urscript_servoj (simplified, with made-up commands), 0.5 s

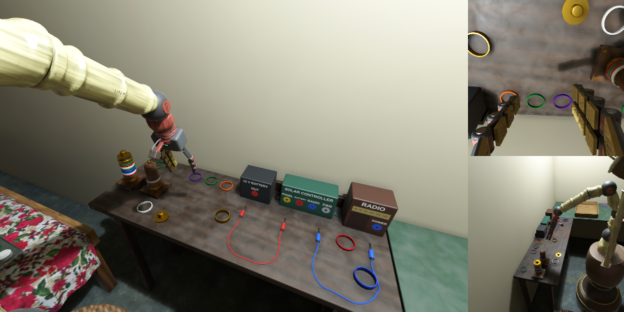R joints -29 -7 27 101 1 39 0, 518 270 187, 29 16 -94, -47 88 1, 76. Torso joints 62. Camera 197 -314 630, 60 60 -53, 70 -71 -1
servoj([-0.5012, -0.1285, 0.4778, 1.7695, 0.0096, 0.6807, 0.0038])
rq_move(109)
set_torso([0.062])

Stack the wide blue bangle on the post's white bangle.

servoj([-0.2562, -0.1521, 0.5073, 1.8188, 0.0211, 0.6247, -0.0456])
